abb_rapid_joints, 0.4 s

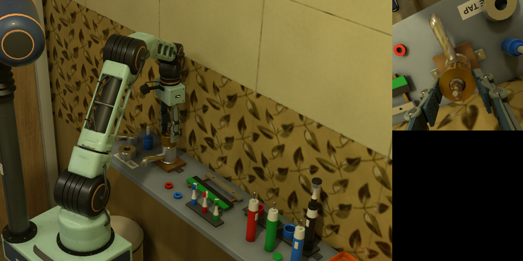R joints -16 32 8 85 -5 64 40, 535 203 123, 0 0 -100, 25 97 0, 51. Torso joints 286. Base. Camera -740 -1078 1181, 64 58 -50, 69 -73 3
MoveAbsJ [-16.5,31.7,7.9,85.2,-4.7,63.6,39.7], vmax, fine, tool0;
g_MoveTo 51.0;
Set_torso [286.3];
Set_base [0.0,0.0,0.0];

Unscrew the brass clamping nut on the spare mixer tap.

MoveAbsJ [-8.4,32.4,19.5,85.8,-11.3,64.0,-11.2], vmax, fine, tool0;
g_MoveTo 38.2;
